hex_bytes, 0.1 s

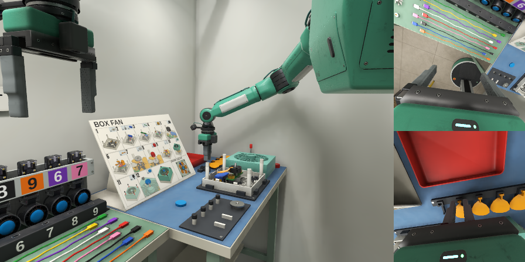R 54 284 1153, 0 100 0, 49 0 87, 18. L -204 13 359, 0 100 0, 30 0 96, 110. Base. Camera 336, 0 13 99, 100 -1 0

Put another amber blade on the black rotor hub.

7FE80283C800800800D53800800800800800800000800800800
